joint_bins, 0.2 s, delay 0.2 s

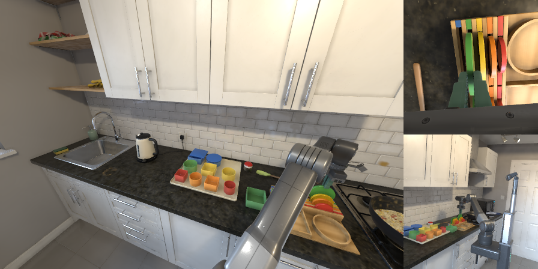R joints 35 62 29 1 88 59, 621 -464 157, 3 0 -100, -100 6 -3, 8. Torso joints 524. Base. Camera -78 22 691, 88 25 -40, 27 -96 0

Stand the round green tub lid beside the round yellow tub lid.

128 130 128 128 126 128 0 128 128 128 128
